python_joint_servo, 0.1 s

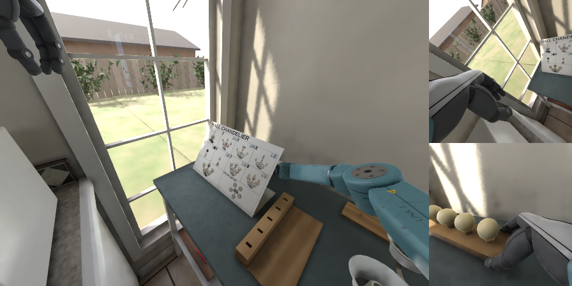R joints 92 45 -119 51 36 -24 145, 732 -489 21, 61 26 -75, 38 -92 0, 67, tips 16 9 125, 21 92 128, 5 89 125. L joints 134 23 -58 69 73 -115 40, 539 180 540, 0 0 -100, -100 0 0, 30, tips 16 -24 124, 21 -69 125, 4 -69 125. Torso joints 217. Base. Head -16 28. Camera 195 -24 538, 85 -24 -47, -27 -96 0
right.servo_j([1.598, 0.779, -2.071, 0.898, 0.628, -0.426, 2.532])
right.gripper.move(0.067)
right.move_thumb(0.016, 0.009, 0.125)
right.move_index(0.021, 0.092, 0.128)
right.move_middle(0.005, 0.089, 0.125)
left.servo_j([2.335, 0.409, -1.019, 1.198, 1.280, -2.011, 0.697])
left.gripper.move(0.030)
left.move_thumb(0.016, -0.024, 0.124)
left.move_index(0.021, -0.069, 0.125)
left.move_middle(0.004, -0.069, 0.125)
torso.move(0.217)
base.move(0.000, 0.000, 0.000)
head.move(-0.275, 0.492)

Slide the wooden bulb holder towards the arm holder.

right.servo_j([1.607, 0.889, -2.015, 1.054, 0.582, -0.500, 2.496])
right.gripper.move(0.052)
right.move_thumb(0.016, 0.023, 0.124)
right.move_middle(0.005, 0.079, 0.124)
left.servo_j([2.343, 0.405, -1.019, 1.190, 1.279, -2.014, 0.693])
left.move_thumb(0.016, -0.025, 0.124)
torso.move(0.215)
head.move(-0.273, 0.492)
